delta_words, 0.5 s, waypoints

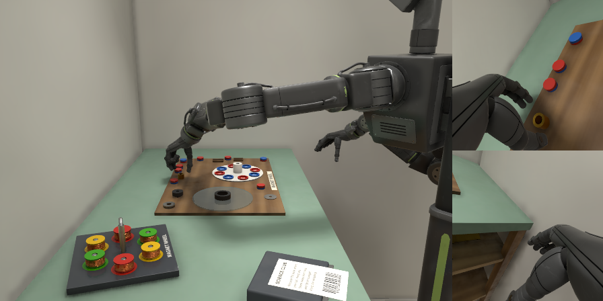R 387 417 1405, -35 93 -3, -58 -20 79, 81, tips 13 -10 103, 18 89 104, 3 90 105, -11 90 102, -24 88 86. L -149 384 1152, 0 100 0, 88 0 -48, 47, tips 13 -9 105, 20 -69 106, 5 -69 105, -8 -34 56, -18 -33 50. Base. Camera 430, 0 27 96, 100 1 0

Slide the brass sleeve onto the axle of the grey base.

R right 1 near 1 L down 11 tipaway 0 close 10t500495500i500505500m500505500l500500500 B500500499
